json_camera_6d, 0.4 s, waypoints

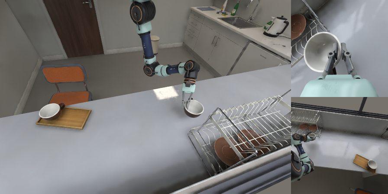R 233 56 759, -17 99 1, -94 -16 31, 9. Base. Camera 710, 4 -68 -73
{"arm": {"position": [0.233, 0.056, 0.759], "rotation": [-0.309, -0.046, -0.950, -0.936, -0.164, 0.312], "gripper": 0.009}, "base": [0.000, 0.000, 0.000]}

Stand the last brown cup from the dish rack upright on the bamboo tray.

{"arm": {"position": [0.079, 0.053, 0.759], "rotation": [-0.399, -0.096, -0.912, -0.871, -0.271, 0.409], "gripper": 0.000}, "base": [0.000, 0.000, 0.000]}
